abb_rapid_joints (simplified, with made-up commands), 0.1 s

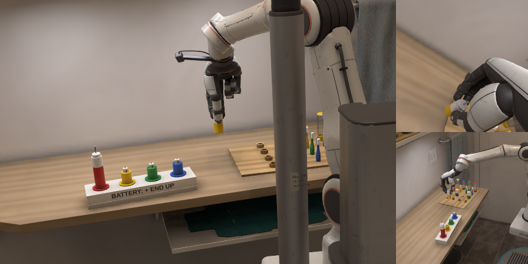R joints -24 12 93 -37 50 25, 668 231 166, 1 -1 -100, 100 -2 1, 19, tips 22 45 176, 34 86 177, 9 85 178, -14 61 80, -31 60 72. Torso joints 407. Camera -914 320 639, 95 -2 -31, -4 -100 -8
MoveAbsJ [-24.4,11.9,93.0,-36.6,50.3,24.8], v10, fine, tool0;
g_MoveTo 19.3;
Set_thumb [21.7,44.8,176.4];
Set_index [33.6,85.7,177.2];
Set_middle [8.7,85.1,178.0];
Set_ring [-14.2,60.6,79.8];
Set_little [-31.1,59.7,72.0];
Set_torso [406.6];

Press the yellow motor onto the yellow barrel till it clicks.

MoveAbsJ [-28.5,11.0,92.8,-34.4,51.6,21.4], v300, fine, tool0;
g_MoveTo 4.8;
Set_thumb [21.7,55.4,173.5];
Set_index [32.8,81.6,175.8];
Set_middle [8.4,78.3,175.2];
Set_ring [-14.8,60.4,80.0];
Set_little [-30.5,59.7,71.9];
